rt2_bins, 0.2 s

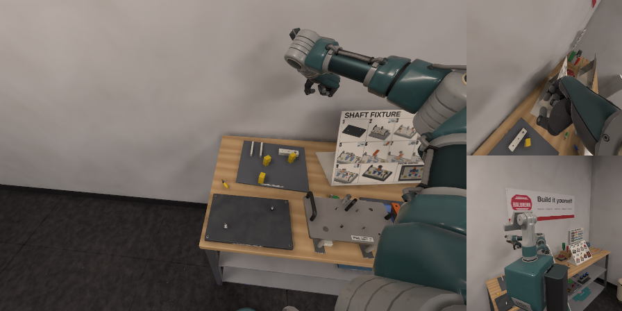R 598 -509 328, 29 -18 -94, -21 -97 12, 5, tips 17 32 106, 18 62 108, 7 43 74, -10 40 66, -21 39 60. Base. Head -20 47. Camera 129 -33 663, 64 -23 -73, -34 -94 0

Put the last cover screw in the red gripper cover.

0 129 127 101 132 135 128 240 128 128 128 128 128 128 128 128 128 128 128 128 128 128 128 128 128 128 128 128
